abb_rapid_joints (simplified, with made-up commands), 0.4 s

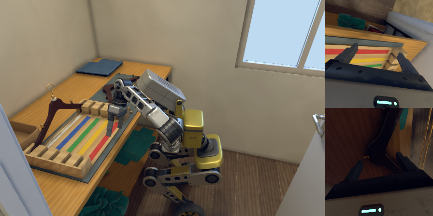R joints 58 28 -40 65 49 -103 -61, 559 -278 63, 0 0 -100, -98 20 0, 94. L joints 4 142 39 100 129 -110 22, 302 305 502, 19 35 -92, 12 92 37, 110. Torso joints 13. Base. Camera 6 1091 1166, 8 -83 -56, -99 -10 0
T_ROB_R: MoveAbsJ [57.6,28.4,-39.7,64.6,49.2,-103.4,-60.5], v10, fine, tool0;
T_ROB_R: g_MoveTo 93.6;
T_ROB_L: MoveAbsJ [4.4,142.4,38.9,100.0,129.1,-110.1,21.6], v10, fine, tool0;
T_ROB_L: g_MoveTo 110.0;
Set_torso [13.2];
Set_base [0.0,0.0,0.0];

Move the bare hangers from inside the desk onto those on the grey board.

T_ROB_R: MoveAbsJ [60.6,25.9,-40.7,57.0,48.0,-101.2,-63.8], v80, fine, tool0;
